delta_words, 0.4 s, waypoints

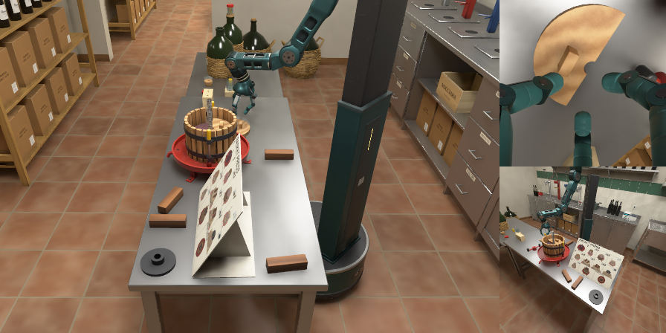R -32 873 1738, -19 98 -1, -98 -19 -2, 44, tips 0 -31 153, 26 15 153, -26 15 153. Base. Camera 982, 1 57 82, 100 -2 0

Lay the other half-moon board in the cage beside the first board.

R down 64 tipaway 0 open 1t500500500i500500500m500500500 B500500500
